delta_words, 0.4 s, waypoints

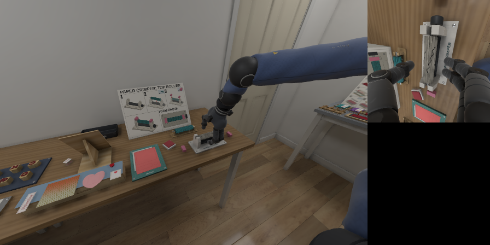R 129 394 534, -16 92 36, 37 39 -84, 70, tips 0 -47 177, 15 46 178, -15 45 178. Base. Head -15 31. Camera 474, 0 52 85, 100 0 0

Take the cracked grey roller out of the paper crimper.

R down 4 tipaway 0 close 17t500510500i500489500m500490500 B500500500
